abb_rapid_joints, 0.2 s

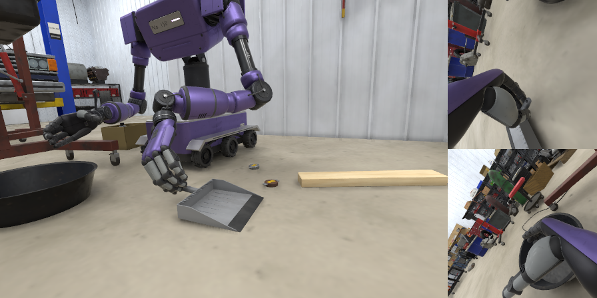R joints 23 21 -28 104 24 -11 86, 784 -61 301, 34 93 -11, 92 -36 -18, 168, tips 26 -19 216, 37 182 218, 7 183 219, -22 184 213, -49 181 180. L joints 29 24 -25 103 -13 -84 25, 677 460 71, -23 43 -87, -97 -13 19, 16, tips 27 -62 216, 37 -105 219, 6 -102 220, -21 -99 213, -49 -104 191. Torso joints 19. Camera 1253 1109 371, -79 -58 -20, -58 81 -6
T_ROB_R: MoveAbsJ [23.1,20.8,-28.2,104.2,24.5,-11.0,85.9], vmax, fine, tool0;
T_ROB_R: g_MoveTo 168.0;
T_ROB_R: Set_thumb [26.3,-18.5,216.2];
T_ROB_R: Set_index [36.8,182.4,218.3];
T_ROB_R: Set_middle [7.0,183.1,219.3];
T_ROB_R: Set_ring [-21.9,183.8,212.8];
T_ROB_R: Set_little [-49.0,180.8,180.0];
T_ROB_L: MoveAbsJ [28.6,23.8,-25.2,103.0,-12.6,-83.6,25.4], vmax, fine, tool0;
T_ROB_L: g_MoveTo 16.1;
T_ROB_L: Set_thumb [27.4,-61.6,216.4];
T_ROB_L: Set_index [37.0,-105.5,218.8];
T_ROB_L: Set_middle [6.2,-102.3,219.6];
T_ROB_L: Set_ring [-21.5,-99.3,212.7];
T_ROB_L: Set_little [-48.6,-103.6,191.1];
Set_torso [19.4];

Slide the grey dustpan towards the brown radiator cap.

T_ROB_R: Set_thumb [26.1,-18.5,216.2];
T_ROB_R: Set_index [36.9,182.3,218.3];
T_ROB_R: Set_middle [6.9,183.1,219.3];
T_ROB_R: Set_little [-49.1,180.7,180.0];
T_ROB_L: MoveAbsJ [28.1,18.9,-26.5,103.6,-18.1,-90.2,30.4], vmax, fine, tool0;
T_ROB_L: g_MoveTo 1.2;
T_ROB_L: Set_thumb [28.4,-91.7,205.3];
T_ROB_L: Set_index [36.0,-88.9,213.1];
T_ROB_L: Set_middle [7.1,-89.6,214.1];
